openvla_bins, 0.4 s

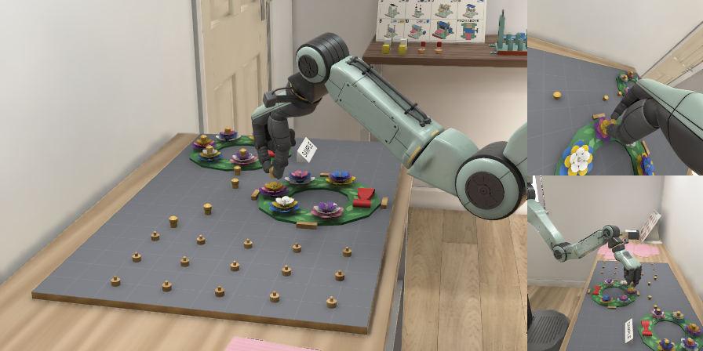R 18 -16 1389, 1 93 38, -53 -32 79, 2, tips 19 42 149, 21 74 150, 8 53 88, -13 48 78. Camera 550, -3 -94 -35

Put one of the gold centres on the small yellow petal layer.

129 131 130 128 128 128 2 128 128 128 128 128 128 128 128 128 128 128 128
